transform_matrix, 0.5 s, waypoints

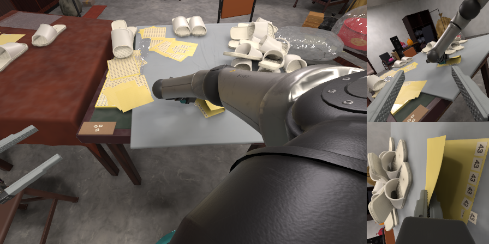R 403 -486 23, -24 -85 -47, 14 45 -88, 2. L 413 58 204, 14 -99 0, -95 -13 -29, 80. Camera 67 -49 531, 47 -40 -79, -66 -76 0
right matrix: -0.960 0.137 -0.244 0.403 0.280 0.451 -0.847 -0.486 -0.006 -0.882 -0.472 0.023; gripper: 0.002
left matrix: -0.283 -0.949 0.139 0.413 -0.036 -0.134 -0.990 0.058 0.958 -0.285 0.004 0.204; gripper: 0.080

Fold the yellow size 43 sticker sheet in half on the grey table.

right matrix: -0.962 0.128 -0.239 0.405 0.271 0.447 -0.853 -0.479 -0.003 -0.885 -0.465 0.021; gripper: 0.000
